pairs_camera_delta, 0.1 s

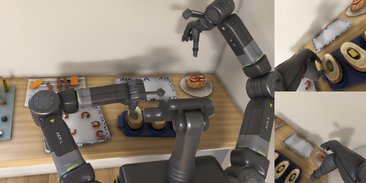R 208 -180 1051, -11 77 63, -20 -64 74, 96, tips 15 -12 123, 21 106 124, 4 106 125, -13 107 122, -28 104 102. L -29 79 1141, -11 77 63, 15 64 -75, 12, tips 16 -29 124, 16 -66 125, 7 -45 65, -10 -42 57, -22 -41 52. Base. Camera 1732, 11 -77 -63

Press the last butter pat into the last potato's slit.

R: position x=+0 y=+0 z=+0 | L: position x=+21 y=+13 z=+16 rotation rx=-0.4 ry=+2.6 rz=+1.6 grip=-12 thumb thumb_x=+0 thumb_y=-6 thumb_z=-1 index index_x=+1 index_y=+7 index_z=-1 middle middle_x=+0 middle_y=+0 middle_z=+0 ring ring_x=+0 ring_y=+0 ring_z=+0 little little_x=+1 little_y=+0 little_z=+0 | base forward=+0 left=+0 turn_left=+0.0
